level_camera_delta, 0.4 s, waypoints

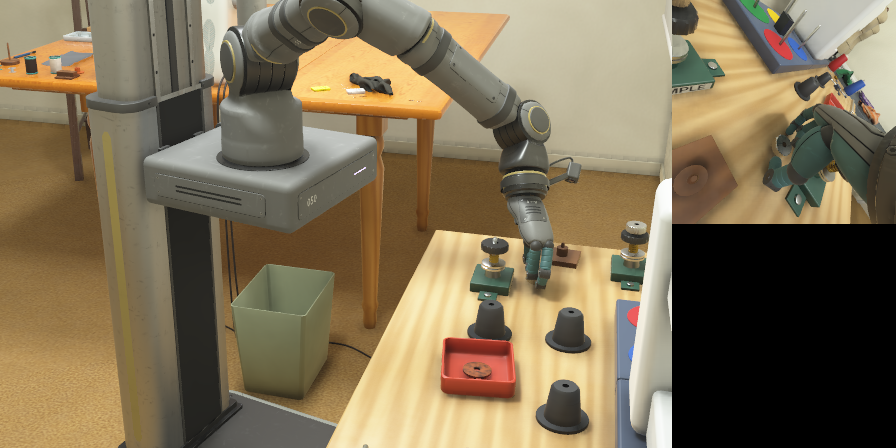R 269 543 1104, 1 100 0, -2 0 -100, 24, tips 13 14 91, 13 65 91, 5 37 63. Base. Camera 544, 0 38 92, 100 0 0

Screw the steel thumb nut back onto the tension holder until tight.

R500499500500500500491t501505500i501491500m500500500
